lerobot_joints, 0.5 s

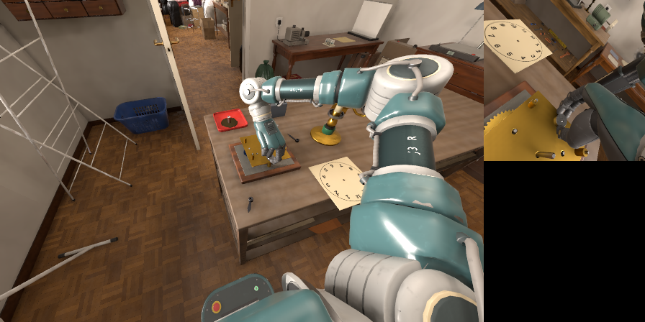R joints 109 47 -120 92 -60 107 30, 447 -257 930, 0 0 -100, -98 -18 0, 17, tips 11 30 124, 24 61 125, 7 63 126, -10 41 56, -22 41 51. Torso joints 640. Base. Head -20 50. Camera 126 -31 1357, 60 -22 -77, -34 -94 0
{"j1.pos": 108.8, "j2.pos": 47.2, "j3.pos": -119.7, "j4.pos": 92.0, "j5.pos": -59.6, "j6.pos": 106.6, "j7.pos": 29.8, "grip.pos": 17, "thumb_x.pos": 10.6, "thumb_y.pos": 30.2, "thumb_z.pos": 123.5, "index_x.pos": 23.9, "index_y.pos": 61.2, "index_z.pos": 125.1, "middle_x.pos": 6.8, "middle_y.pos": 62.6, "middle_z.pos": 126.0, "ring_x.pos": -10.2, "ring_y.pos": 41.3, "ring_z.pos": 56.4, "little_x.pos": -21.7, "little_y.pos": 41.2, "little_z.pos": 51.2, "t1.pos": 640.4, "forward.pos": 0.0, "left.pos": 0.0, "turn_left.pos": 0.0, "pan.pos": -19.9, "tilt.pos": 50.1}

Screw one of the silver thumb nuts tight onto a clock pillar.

{"j1.pos": 110.0, "j2.pos": 55.3, "j3.pos": -121.0, "j4.pos": 89.3, "j5.pos": -45.9, "j6.pos": 94.1, "j7.pos": 59.7, "grip.pos": 0, "thumb_x.pos": 20.3, "thumb_y.pos": 50.0, "thumb_z.pos": 117.3, "index_x.pos": 22.0, "index_y.pos": 52.3, "index_z.pos": 122.1, "middle_x.pos": 5.8, "middle_y.pos": 51.6, "middle_z.pos": 121.0, "ring_x.pos": -10.2, "ring_y.pos": 43.3, "ring_z.pos": 55.4, "little_x.pos": -21.4, "little_y.pos": 41.3, "little_z.pos": 50.7, "t1.pos": 639.1, "forward.pos": -0.2, "left.pos": 0.0, "turn_left.pos": 0.0, "pan.pos": -19.9, "tilt.pos": 50.0}
